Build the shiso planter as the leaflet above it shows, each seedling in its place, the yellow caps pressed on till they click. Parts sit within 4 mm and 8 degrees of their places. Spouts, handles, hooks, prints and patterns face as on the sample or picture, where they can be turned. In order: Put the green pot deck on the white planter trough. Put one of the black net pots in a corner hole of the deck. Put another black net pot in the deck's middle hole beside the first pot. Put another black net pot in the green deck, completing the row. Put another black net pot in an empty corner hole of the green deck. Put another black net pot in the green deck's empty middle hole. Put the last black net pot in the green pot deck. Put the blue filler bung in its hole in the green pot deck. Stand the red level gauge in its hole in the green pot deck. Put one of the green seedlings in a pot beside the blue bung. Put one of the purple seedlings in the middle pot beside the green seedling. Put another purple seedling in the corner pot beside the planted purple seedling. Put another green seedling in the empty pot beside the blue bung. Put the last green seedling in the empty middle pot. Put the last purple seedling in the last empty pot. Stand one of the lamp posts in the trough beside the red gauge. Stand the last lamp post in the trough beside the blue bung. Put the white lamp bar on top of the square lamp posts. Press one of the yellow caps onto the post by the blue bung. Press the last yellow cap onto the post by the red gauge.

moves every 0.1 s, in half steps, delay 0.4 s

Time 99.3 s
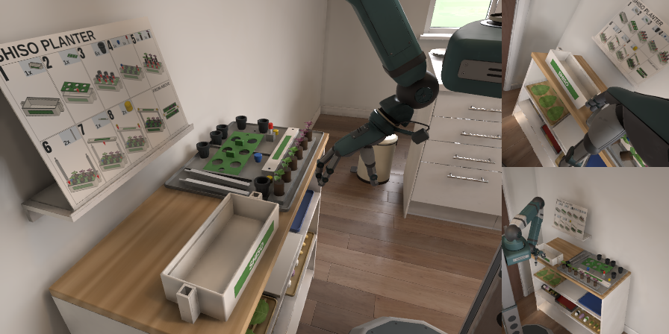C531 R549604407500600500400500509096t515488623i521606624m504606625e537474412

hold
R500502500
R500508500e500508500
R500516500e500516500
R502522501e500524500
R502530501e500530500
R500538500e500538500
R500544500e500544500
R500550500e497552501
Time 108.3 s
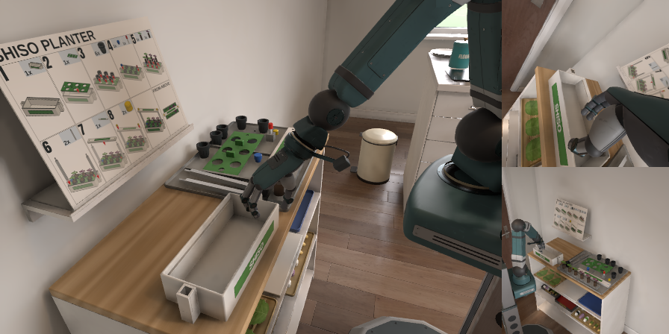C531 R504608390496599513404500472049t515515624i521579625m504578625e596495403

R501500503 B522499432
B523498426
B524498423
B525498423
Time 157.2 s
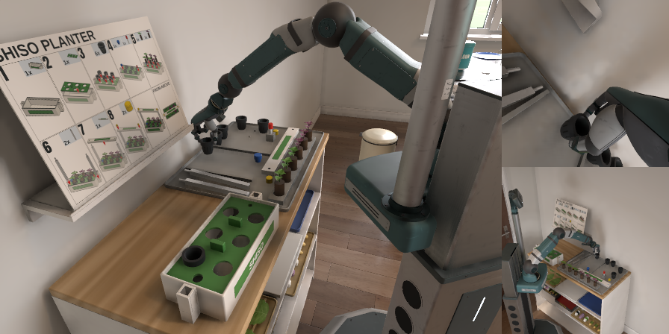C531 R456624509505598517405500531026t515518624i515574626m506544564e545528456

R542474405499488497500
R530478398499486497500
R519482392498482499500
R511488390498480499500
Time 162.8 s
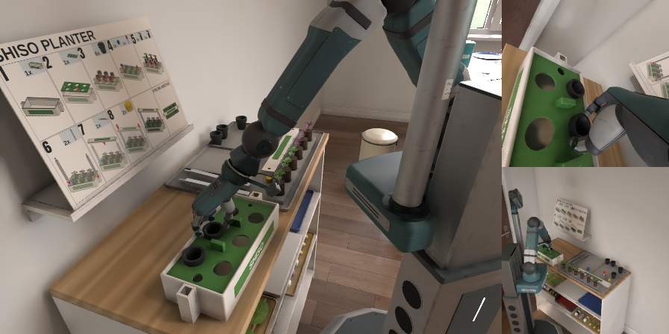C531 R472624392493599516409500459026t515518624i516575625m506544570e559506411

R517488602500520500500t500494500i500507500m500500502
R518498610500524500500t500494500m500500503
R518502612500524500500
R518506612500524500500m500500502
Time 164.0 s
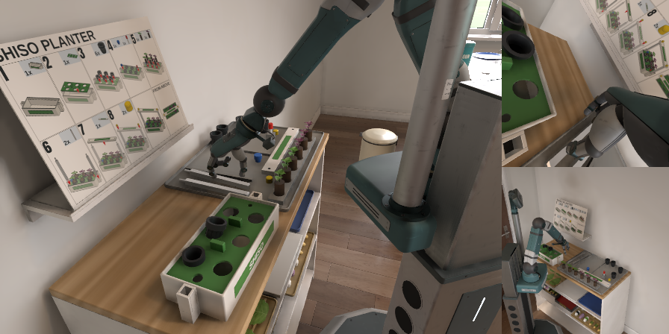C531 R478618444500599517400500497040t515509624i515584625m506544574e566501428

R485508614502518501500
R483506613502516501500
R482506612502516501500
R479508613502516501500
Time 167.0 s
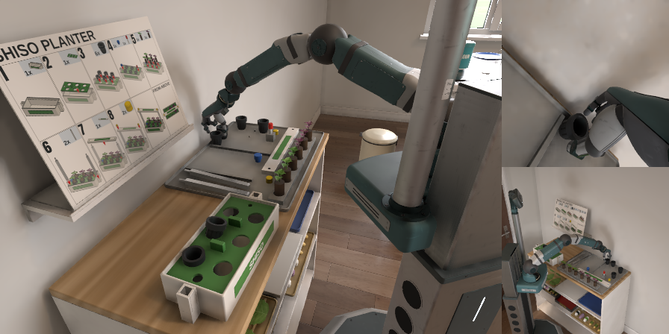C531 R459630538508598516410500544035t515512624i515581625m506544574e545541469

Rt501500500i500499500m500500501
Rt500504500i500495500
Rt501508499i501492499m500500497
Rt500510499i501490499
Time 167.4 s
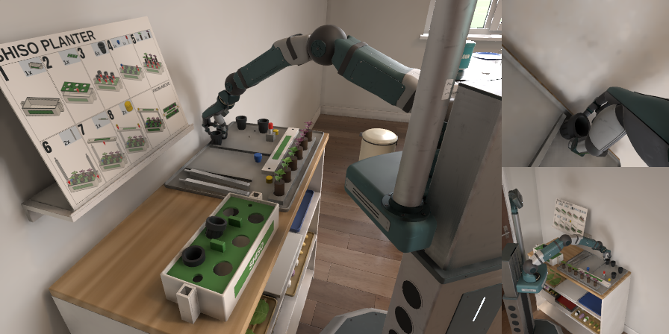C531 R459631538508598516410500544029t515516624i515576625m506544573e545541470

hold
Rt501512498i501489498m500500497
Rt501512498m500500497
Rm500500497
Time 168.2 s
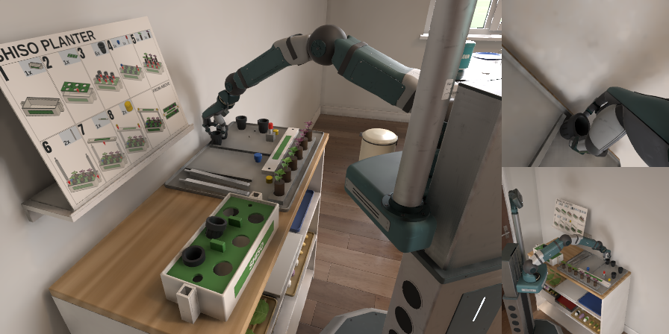C531 R459631538508598516410500544026t515518624i516574625m506544567e545541470

R509470474500498500500
R517464451500496500500m500501498
R528466427500494500500
R534470410498492499500
R535476402498492499500
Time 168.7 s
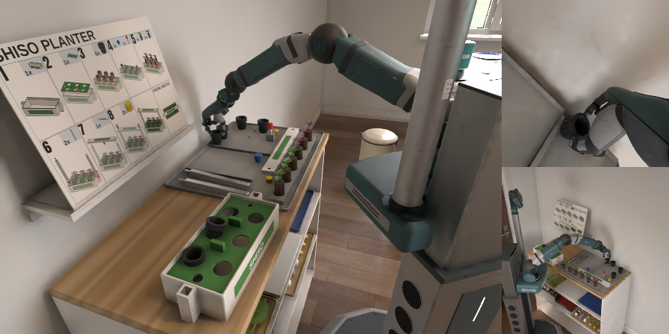C531 R460629537508598516410500544026t515518624i516574625m506544564e546540469

R535480402498490499500
R535484400500488500500
R536486398498488499500
R535486396499488497500
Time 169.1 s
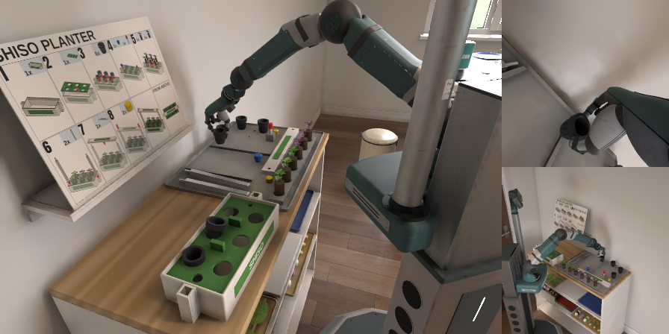C531 R465622523507598516408499540026t515518624i516574625m506545563e551525461

R530488396499486497500
R526488397498486499500
R525486394498484499500
R521486393498482499500
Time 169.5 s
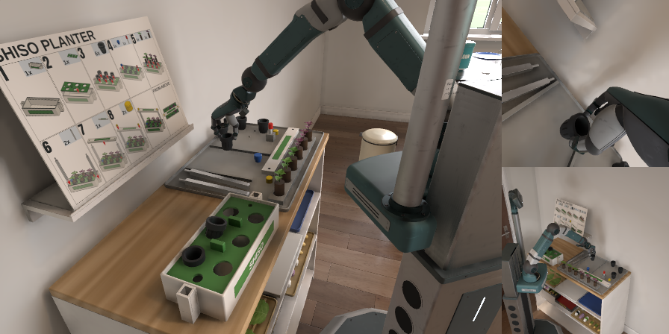C531 R474618502505598517405499533026t515518624i516574625m506545562e559512450

R515486391498482499500
R509486391498480499500
R507484390498478499500
R501484390498478499500
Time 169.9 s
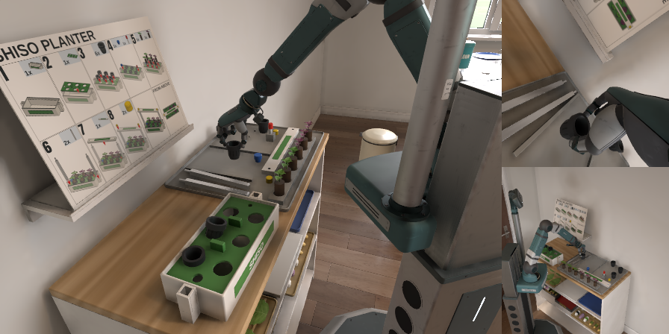C531 R480615480503598518402499522026t515518624i516574625m506545562e566503439

R495484388498476499500
R491486388499474497500
R488486390498476499500
R486490395498476499500
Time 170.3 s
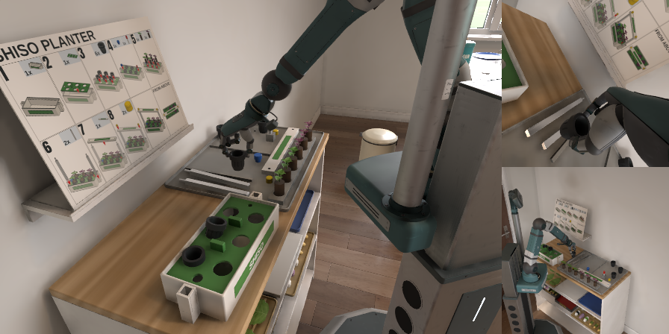C531 R484612457501598518400499507026t515518624i516574625m506545562e573498430

R486494402500478500500
R486502412500480500500
R490508426498484499500
R494516445498490499500
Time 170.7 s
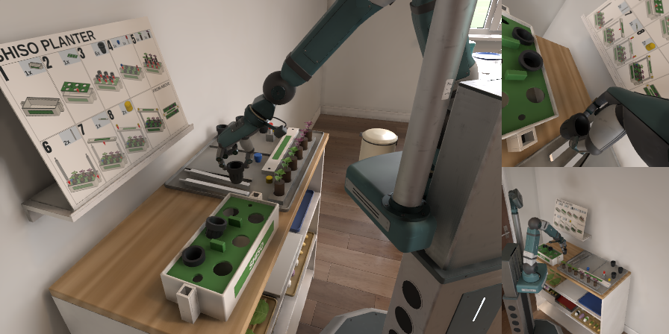C531 R483609435498598518401500489026t515518624i516574625m506545562e577497424

R496522463497494501500
R498520480499496502500
R499514491
R501508496
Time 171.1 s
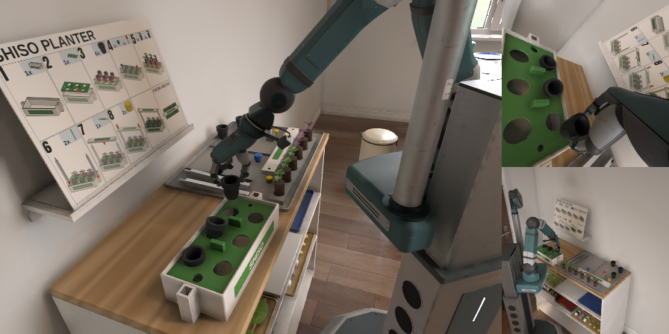C531 R481609417496598517403500475026t515518624i516574625m506545562e576497420

hold
R500500500
hold
hold
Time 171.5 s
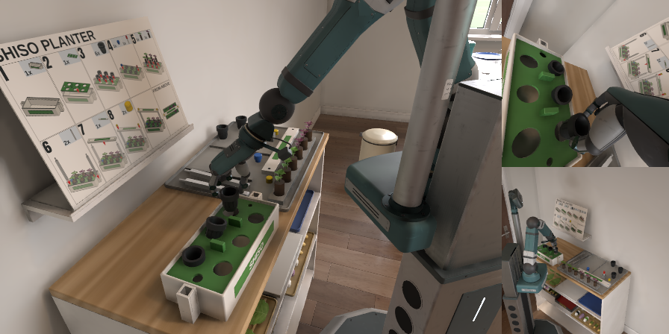C531 R481613412495598517404500472026t515518624i516574625m506545562e572498418

hold
R500508500
R499518502
R499528502
R499534502
R500534500
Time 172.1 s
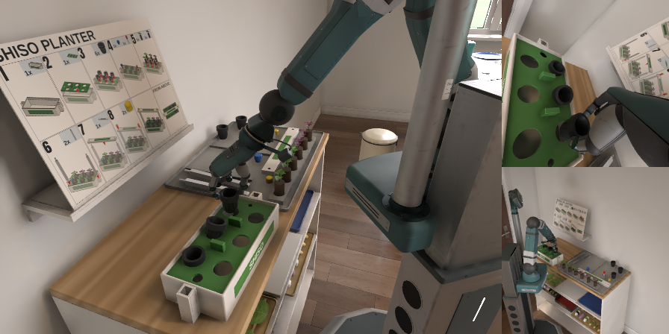C531 R481613412495598517404500472026t515518624i516574625m506545562e572498418

R500530500
R500520500
R500512500
hold
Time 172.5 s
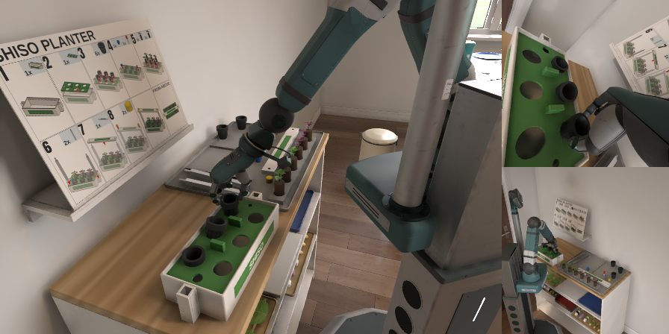C531 R480619412495598517404500472026t515518624i516574625m506545562e568500418

hold
hold
Rt500505499i500494499
Rt500501500i500499500
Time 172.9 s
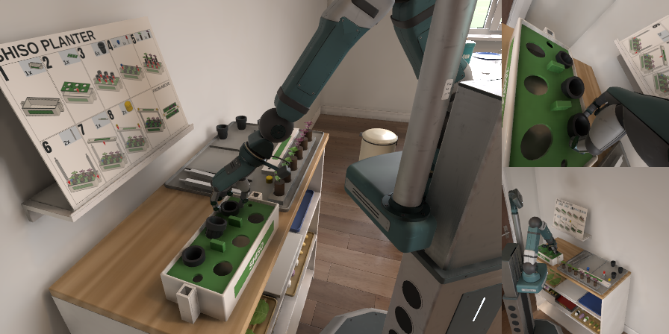C531 R480624412495598517404500472026t515518624i516574625m506545562e564502418

Rt500498500i500502500
Rt500496500i500504500
Ri500504500
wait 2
Ri500503500
hold
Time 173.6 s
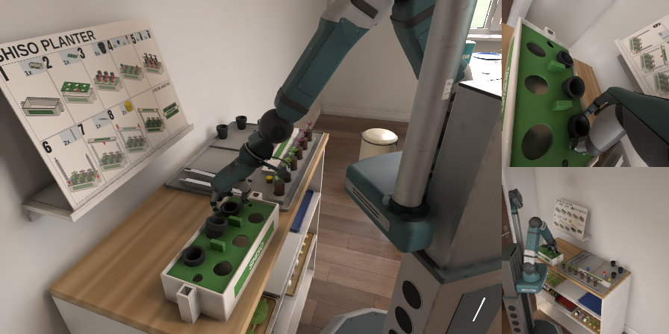C531 R480624412495598517404500472030t515515624i515576625m506545562e564502418

hold
Ri500504500
hold
hold
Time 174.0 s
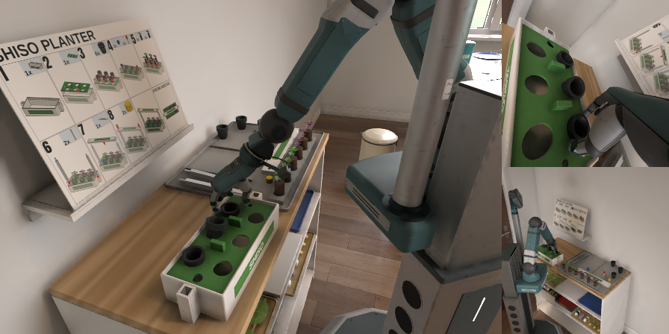C531 R480624412495598517404500472033t515513624i516577625m506545562e564502418

hold
Ri500504500
hold
R500494500
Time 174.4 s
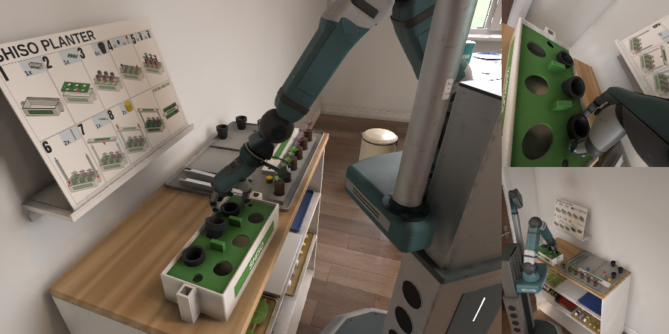C531 R481624412495598517404500472033t515513624i516578625m506545562e564502418

R500486500t500499500i499507500m500500501
R499472497498502499500t500496500i499510500m500499505
R499460496497502501500i499505500m500498507
R495462485494506506500i500500501m500498508
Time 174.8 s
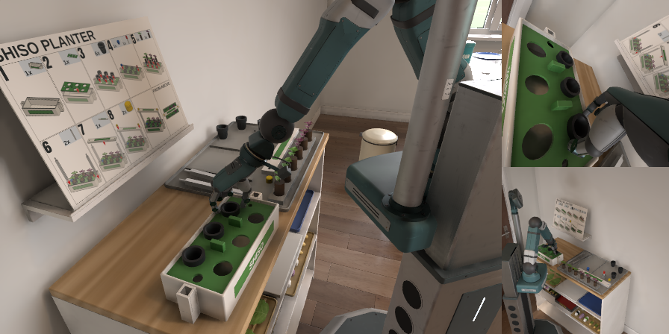C531 R481624412495598517404500472033t515513624i516578625m506545562e564502418

R491474471486510510500i500497500m500500506
R487488464483512511500m500501504
R486494461481512512500m500501503
R487498464481512512500
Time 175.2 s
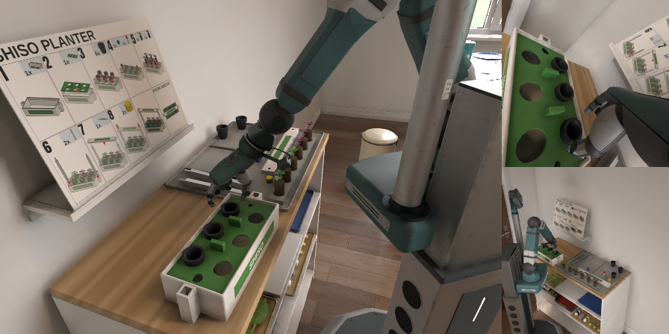C531 R480616410493599514403497474040t515510624i515586625m506543569e570499418

R490500467481510510500
R492500474486508510500
R495500479489506507500
R497500484492504504500
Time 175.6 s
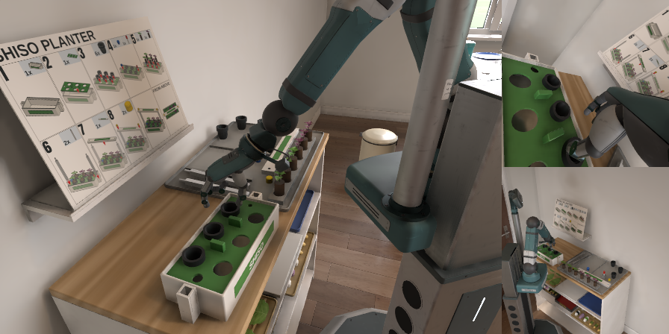C531 R477614403486599503402487483040t515509624i515584625m506544574e570499417

R497500490495502502500
hold
hold
hold
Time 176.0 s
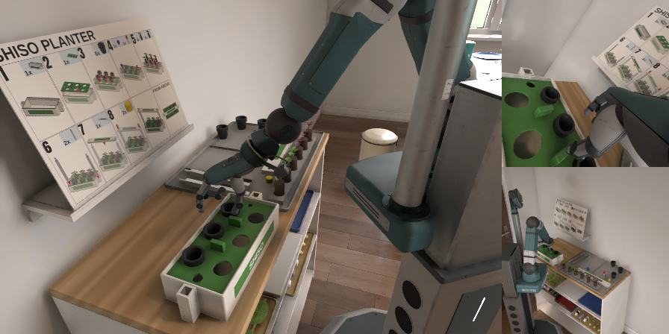C531 R475614397481598494402480490040t515509624i515584625m506544574e568500415

R499500508500502500500i500501500
R499500521500506500500
R498502542500510500500
R497504563501512498500
R496506583501516496500
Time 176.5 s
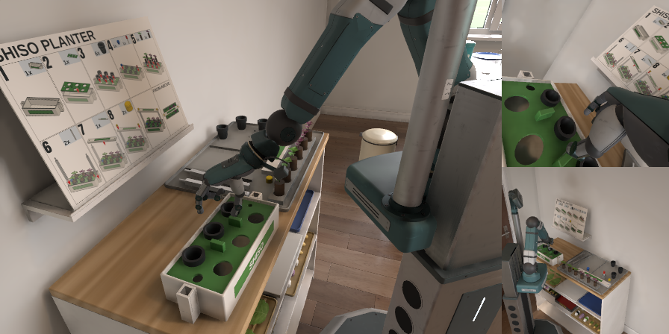C531 R475614397480598493402479492040t515509624i515584625m506544574e568500415

R495506598501520496500
R496506607501522496500
R495506609501522496500
R495506609501522496500
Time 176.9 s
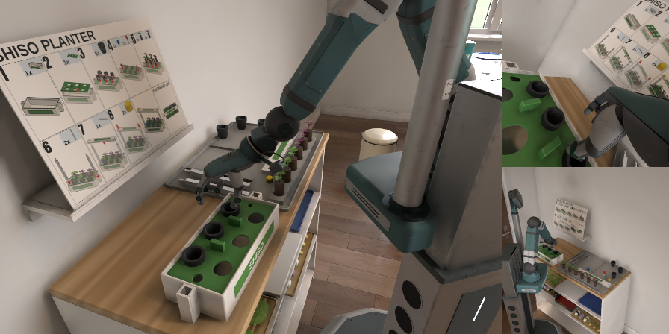C531 R474615407481598494402480499040t515509624i515585625m506544574e568500417

R495508611501522496500
R497506611502520494500
R497506609502520494500
R497506609501520496500
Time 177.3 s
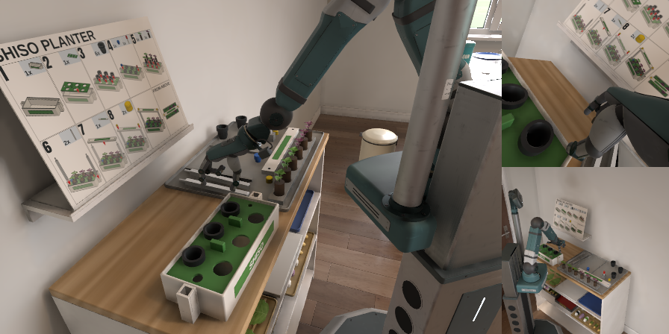C531 R473616429483598498402483515040t515509624i515585625m506544574e566501423

R495506611501520496500
R495506611499520496500
R497506609499518496500
R497506609501518496500
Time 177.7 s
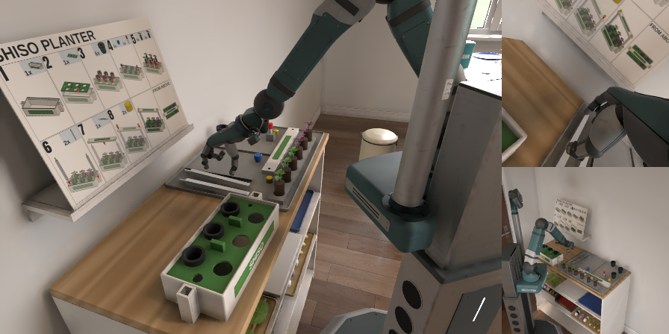C531 R471618452486599501405487529040t515509624i515585625m506544574e563503431

R497506609501516498500
R497506609501516496500
R497506609499516496500
R497506609499516497500
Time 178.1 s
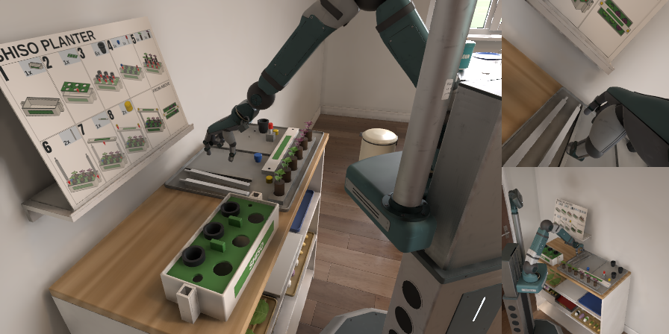C531 R469619475490599502410490543040t515509624i515585625m506544574e560507439

R498508607499514497500
R498506607499512496500
R498506607499512496500
R496506607499512497500
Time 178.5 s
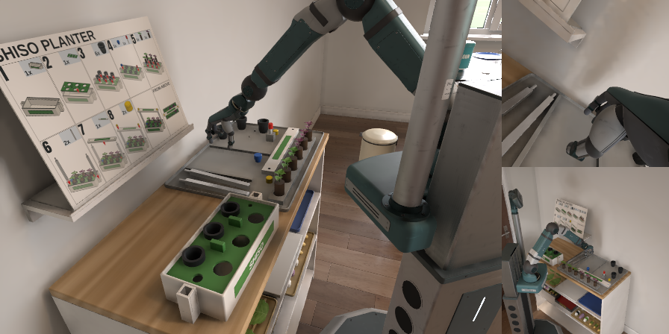C531 R468621498493600502416493553040t515509624i515585625m506544574e556513449

R496506607501512498500
R498506601501510498500
R500506591499510497500
R498504578499508497500
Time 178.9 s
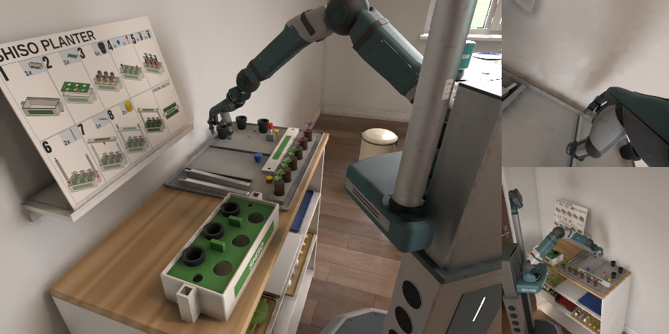C531 R466622521497600501421497561040t515509624i515585625m506544574e553522459

R498504567500506500500
R500504555500504500500
R501502540500504500500
R499500527
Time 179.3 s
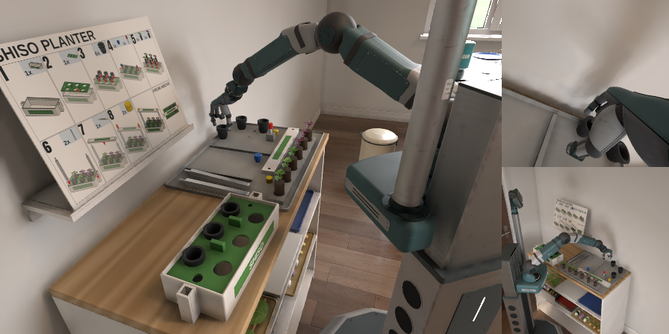C531 R465624541499600500426499567040t515509624i515585625m506544574e550534469

R500500517
R501500509
R501500503500500500500
hold
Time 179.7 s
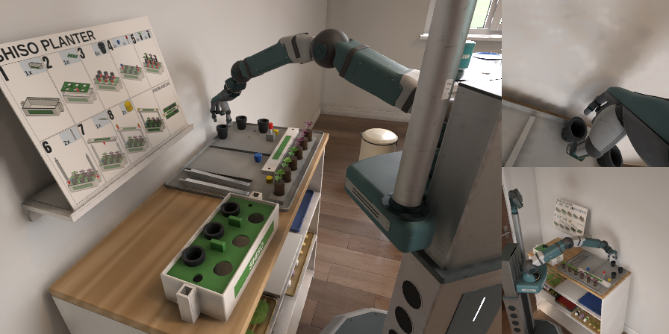C531 R464624552500600500429500570040t515509624i515585625m506544574e548545475

hold
R499506502
R499514502
R500524500
R500526500t500505500i500495500
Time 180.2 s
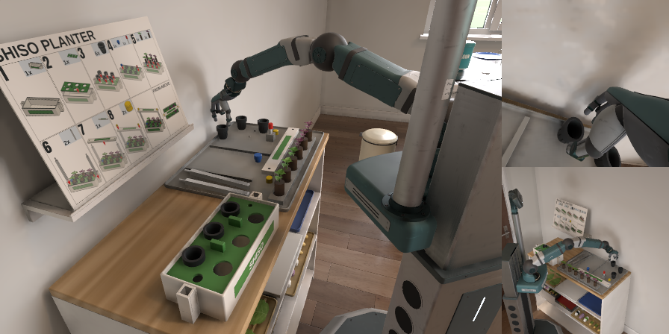C531 R464625553500600500429500570040t515509624i515585625m506544574e548547476

R500520500m500500499
R500512500m500500501
Rt500503500i500497500m500500499
R502502501t500501500i500499500m500500501
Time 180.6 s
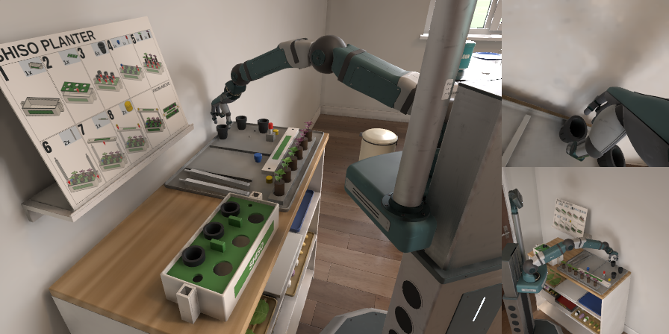C531 R464628553500600500429500570040t515509624i515585625m506544574e548549477

Rt500502500i500496500m500500499
Rt501504500i500496500m500500501
Ri500495500
Rt500504500i500495500
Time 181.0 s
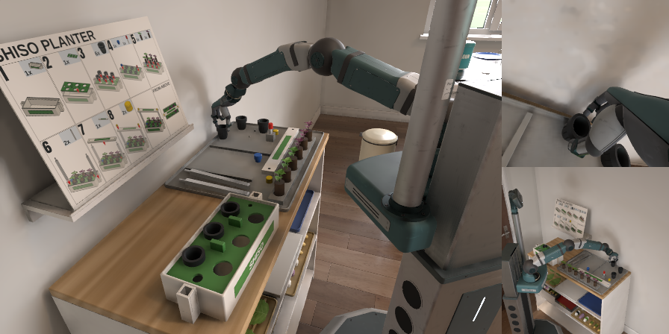C531 R464630554500600500429500570032t515514624i515579625m506544574e547550477

Rt500501500i500498500
Rt500505499i500495499m500500498
Rt501510499i501491499m500500497
Rm500500497
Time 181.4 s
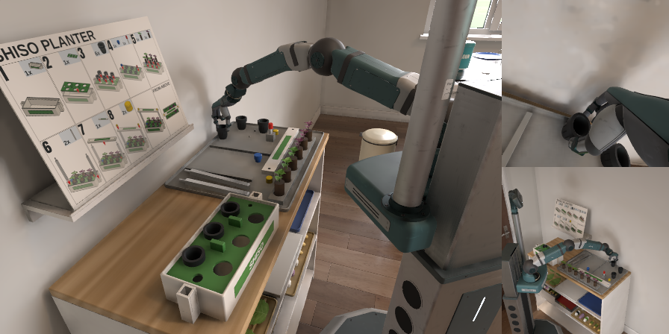C531 R464631554500600500429500570028t515517624i515576625m506544575e547550477

Rt500511499i501489499m500500497
Rt500511498i501489498m500500497
Rm500500497
Ri501489498m500500497
hold
R501498498m500500497
